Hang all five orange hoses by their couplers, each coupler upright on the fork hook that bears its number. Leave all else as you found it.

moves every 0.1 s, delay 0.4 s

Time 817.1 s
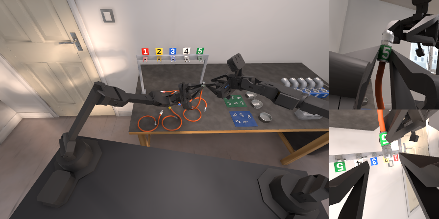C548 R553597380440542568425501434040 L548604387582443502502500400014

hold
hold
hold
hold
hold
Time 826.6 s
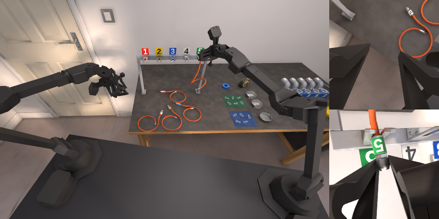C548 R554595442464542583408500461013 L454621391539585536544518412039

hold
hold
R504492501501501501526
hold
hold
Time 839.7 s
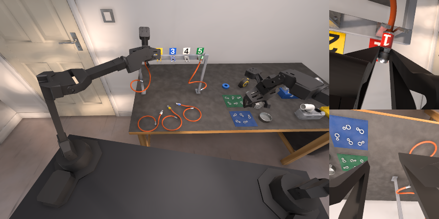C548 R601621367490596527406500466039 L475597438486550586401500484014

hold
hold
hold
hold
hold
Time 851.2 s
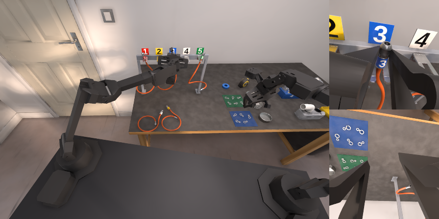C548 R601621367490596527406500466039 L515598440509524596600499490014

hold
hold
L496498503500499499526
hold
hold
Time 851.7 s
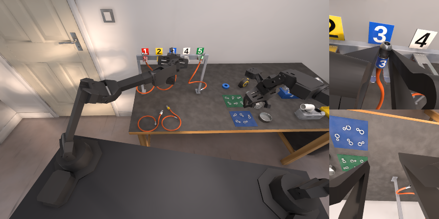C548 R601621367490596527406500466039 L515598440509524597600500490014

L496493502
hold
hold
hold
hold
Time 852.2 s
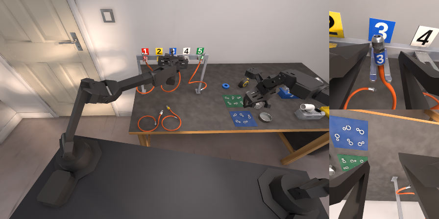C548 R601621367490596527406500466039 L515599440509525596600500491040

hold
hold
hold
hold
hold
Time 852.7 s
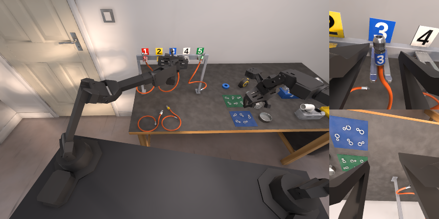C548 R601621367490596527406500466039 L515599440509525596600500491040

hold
hold
hold
L498484491501500499500
L499476480
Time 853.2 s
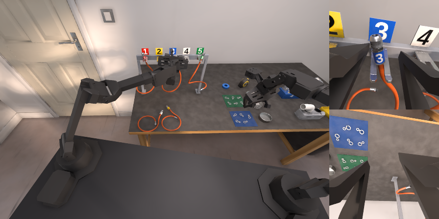C548 R601621367490596527406500466039 L515599440509525596600500491040

L497473463500500497500
L495471448497501495500
L489489446488500491500
L482515453478498488500
L476539469469495486500
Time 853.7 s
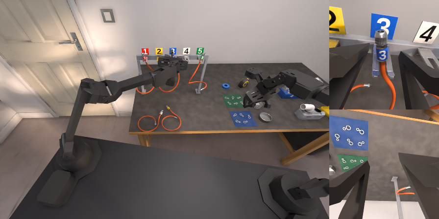C548 R601621367490596527406500466039 L514601439507527596600502492040

L473551481464493485500
L475556488462491483500
L477556492461489482500
L479554490462488480500
L482552488463487479500
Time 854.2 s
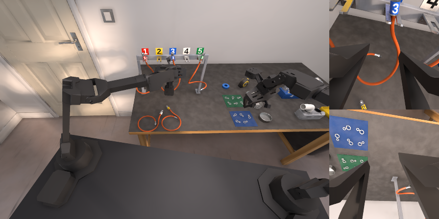C548 R601621367490596527406500466039 L511611421509550586599491495040

L486552486464485478500
L490551487465483478500
L496552490469483481500
L502550495475485484500
L508538499484489488500
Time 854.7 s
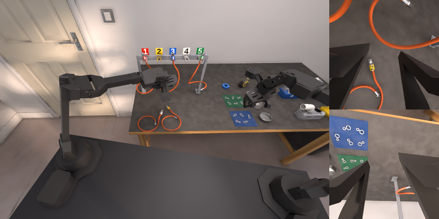C548 R601621367490596527406500466039 L503638416515585550594472520040

L511524503492494491500
L510510504
hold
hold
hold
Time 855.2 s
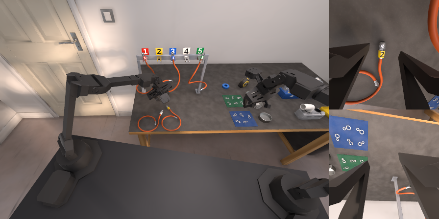C548 R601621367490596527406500466039 L502658413527594521580466550040

hold
hold
hold
hold
hold
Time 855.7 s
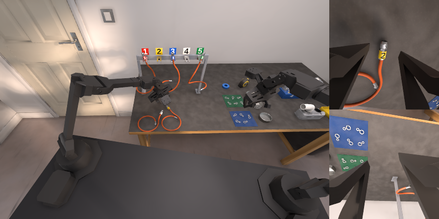C548 R601621367490596527406500466039 L503662413529594519578465552040

L509497504502496498496
L514505503502494498491
L518512503502493498500
L521514501503494497500
L519512502
L516509504503498497497
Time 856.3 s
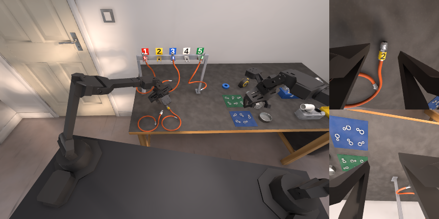C548 R601621367490596527406500466039 L503662413529594519578466552038

L513503506
L511498506
hold
hold
hold
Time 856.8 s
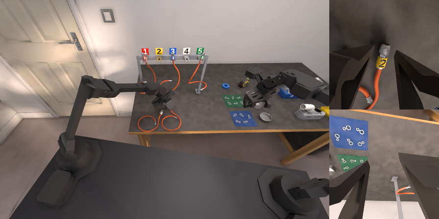C548 R601621367490596527406500466039 L507672413527594522573466559028

L508488504502500498495
hold
L508489503
hold
L508489502502500497500
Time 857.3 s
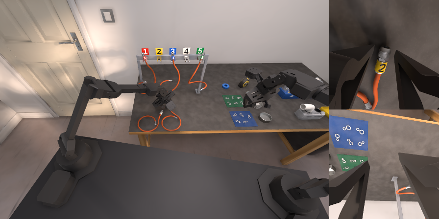C548 R601621367490596527406500466039 L508674413527594522573465559028

L508488502502500497477
hold
hold
hold
hold
hold
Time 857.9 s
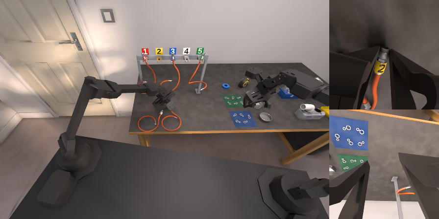C548 R601621367490596527406500466039 L508674414526594522573466559014

L504479500502500498500
L501468497504501500500
L497451493508505504500
L495433491513509508500
L491422491521514513500
L487419494528518518500
L485418499533519522500
L484418504537518523500
L482417509539514523500
